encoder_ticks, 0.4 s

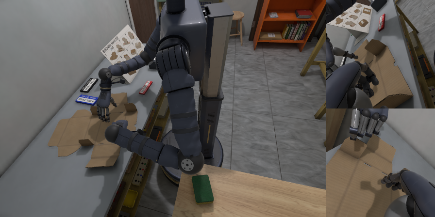R joints 32 12 -50 93 51 -70 -29, 458 65 845, 1 3 -100, 18 98 3, 96, tips 16 -12 123, 21 106 124, 4 106 126, -12 107 122, -28 104 102. L joints -14 45 -5 120 76 -69 -70, 350 223 843, 18 -7 -98, -7 99 -9, 26, tips 16 -18 107, 16 -75 107, 6 -43 74, -10 -40 66, -22 -39 60. Torso joints 745. Base. Camera 54 734 1583, 10 -67 -73, -99 -2 -12
2417,2182,1479,3101,2625,1249,1716,96,16,-12,123,21,106,124,4,106,126,-12,107,122,-28,104,102,1894,2561,1994,3417,2915,1268,1254,26,16,-18,107,16,-75,107,6,-43,74,-10,-40,66,-22,-39,60,745,0,0,2048

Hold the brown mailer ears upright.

2412,2160,1446,2983,2653,1311,1585,96,16,-12,124,21,106,125,4,107,125,-12,107,122,-29,104,102,1891,2545,1974,3380,2904,1289,1217,18,17,-22,107,18,-67,107,6,-43,74,-10,-40,67,-22,-39,60,745,0,0,2048
